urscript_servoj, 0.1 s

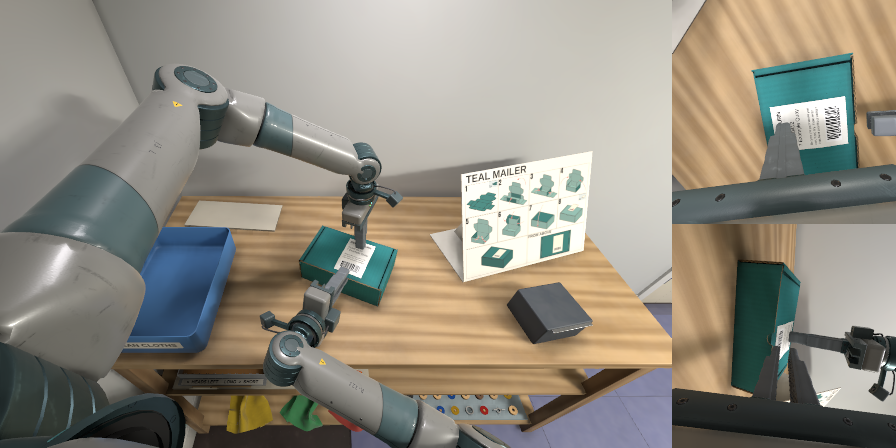R joints 29 -9 -84 92 -46 -94 168, 539 205 103, 96 -1 -29, 29 0 96, 14. L joints 95 29 -122 86 97 -58 143, 668 205 90, 3 -5 -100, -100 2 -3, 0. Torso joints 762. Base. Head 24 44. Camera 130 49 712, 66 28 -70, 40 -92 1
servoj([0.4997, -0.1643, -1.4623, 1.6043, -0.7961, -1.6427, 2.9398]) # right
rq_move(227) # right
servoj([1.6559, 0.5098, -2.1345, 1.5051, 1.6899, -1.0069, 2.4971]) # left
rq_move(255) # left
set_torso([0.762])
set_base([0.000, 0.000, 0.0000])
set_head([0.4111, 0.7707])

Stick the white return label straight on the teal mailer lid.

servoj([0.4943, -0.1587, -1.4960, 1.5856, -0.7782, -1.6518, 2.9860]) # right
servoj([1.6518, 0.5104, -2.1333, 1.5018, 1.6906, -1.0025, 2.4921]) # left
set_base([0.000, 0.000, -0.0001])
set_head([0.4141, 0.7695])
